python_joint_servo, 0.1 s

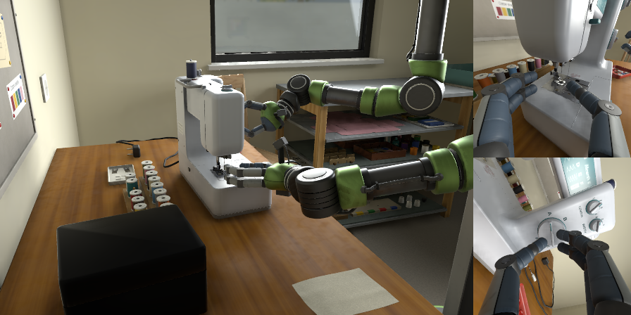R joints 40 -9 102 49 -73 -52, 538 -361 157, 98 22 0, 6 -27 96, 14, tips 0 -16 146, 12 15 147, -12 15 147. L joints -16 6 70 88 -66 -13, 579 -93 107, 73 -68 -9, -69 -72 -8, 45, tips 0 32 145, 12 -31 146, -12 -31 146. Torso joints 629. Base. Camera 721 726 433, -16 -93 -34, -99 17 0
right.servo_j([0.706, -0.164, 1.788, 0.849, -1.281, -0.909])
right.gripper.move(0.014)
right.move_thumb(0.000, -0.016, 0.146)
right.move_index(0.012, 0.015, 0.147)
right.move_middle(-0.012, 0.015, 0.147)
left.servo_j([-0.279, 0.102, 1.228, 1.542, -1.158, -0.220])
left.gripper.move(0.045)
left.move_thumb(0.000, 0.032, 0.145)
left.move_index(0.012, -0.031, 0.146)
left.move_middle(-0.012, -0.031, 0.146)
torso.move(0.629)
base.move(0.000, 0.000, 0.000)

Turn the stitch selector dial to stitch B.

right.servo_j([0.703, -0.166, 1.788, 0.847, -1.271, -0.918])
right.gripper.move(0.015)
right.move_thumb(0.000, -0.016, 0.145)
right.move_index(0.012, 0.016, 0.147)
right.move_middle(-0.012, 0.015, 0.146)
left.move_thumb(0.000, 0.033, 0.145)
